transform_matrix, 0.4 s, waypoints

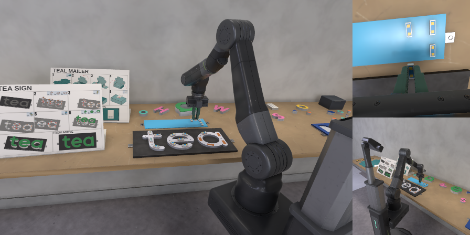R 589 -49 63, 0 0 -100, -26 -96 0, 11. Base. Camera -325 547 586, 80 -42 -44, -43 -90 6
matrix: 0.964 -0.265 0.002 0.589 -0.265 -0.964 -0.004 -0.049 0.003 0.003 -1.000 0.063; gripper: 0.011
base: 0.000 0.000 0.000

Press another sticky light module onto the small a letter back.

matrix: 0.964 -0.266 -0.001 0.487 -0.266 -0.964 -0.003 -0.012 0.000 0.004 -1.000 0.066; gripper: 0.000
